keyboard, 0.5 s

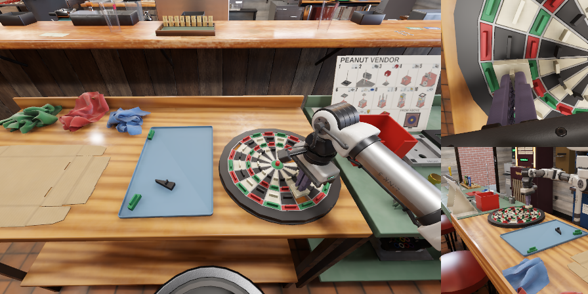R 229 454 315, -1 100 0, -34 0 94, 4. Base. Camera 526, 0 69 72, 100 0 0

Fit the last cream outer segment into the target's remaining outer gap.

> d8 f2 s2 x4
